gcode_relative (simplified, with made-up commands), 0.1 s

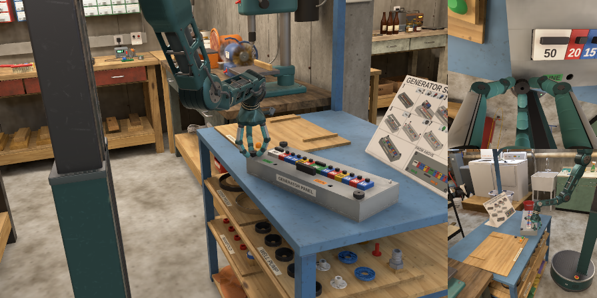R 371 323 80, -2 -10 -100, -13 -99 10, 27, tips 0 -23 153, 19 11 152, -18 10 152. Base. Camera -8 -963 576, 20 92 -34, 97 -24 -6

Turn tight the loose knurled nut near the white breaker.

G91 G1 X0.8 Y0.4 Z0.6 A0.4 B-0.1 C11.6 S31.5
